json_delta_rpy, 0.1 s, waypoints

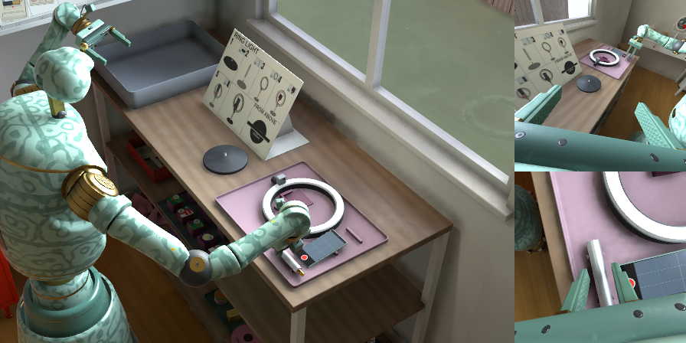R 563 -410 848, 11 36 -93, 99 3 13, 34. L 404 394 1129, 45 -81 -38, -88 -46 -6, 110. Base. Camera -226 -1600 2328, 39 66 -64, 86 -51 0

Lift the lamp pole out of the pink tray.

{"right": {"position": {"x": 1.7, "y": 3.9, "z": -22.2}, "rotation": {"roll": -0.1, "pitch": -0.1, "yaw": -0.1}}, "left": {"position": {"x": 0.0, "y": -0.1, "z": 0.3}}, "base": {"forward": 0.0, "left": -0.1, "turn_left": 0.0}}
